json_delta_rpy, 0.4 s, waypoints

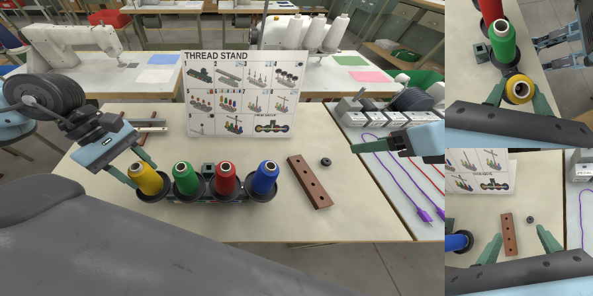R 511 -246 953, 42 27 -87, 54 -84 -1, 70. L 311 253 897, -11 -50 -86, -97 22 0, 49. Base. Head 17 53. Camera 210 21 1221, 57 17 -80, 29 -96 0

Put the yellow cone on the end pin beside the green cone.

{"right": {"position": {"x": 0.2, "y": 0.2, "z": -0.1}, "grip": 0.47}, "left": {"position": {"x": -0.1, "y": 0.1, "z": -0.7}, "rotation": {"roll": 0.0, "pitch": 0.1, "yaw": 0.0}, "grip": 0.63}}
